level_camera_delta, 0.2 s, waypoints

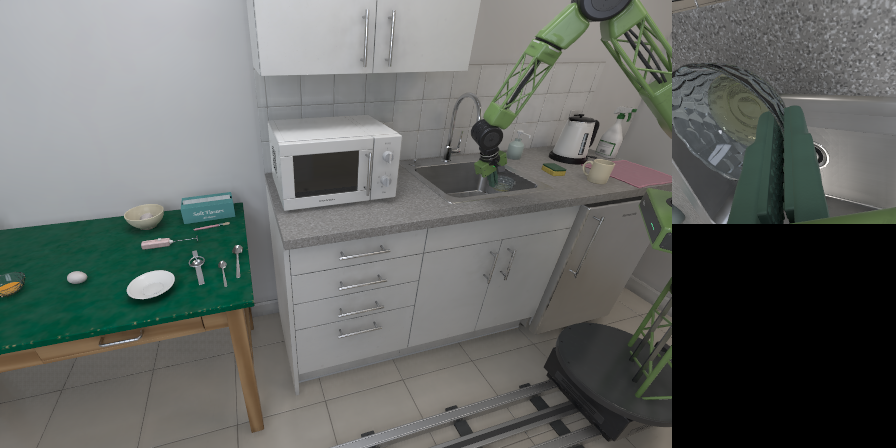R 642 544 1244, 39 91 15, -85 42 -32, 4. Base. Camera 1519, 0 50 86, 100 -1 0

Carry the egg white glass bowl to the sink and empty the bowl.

R500500500500500500496 B481479486
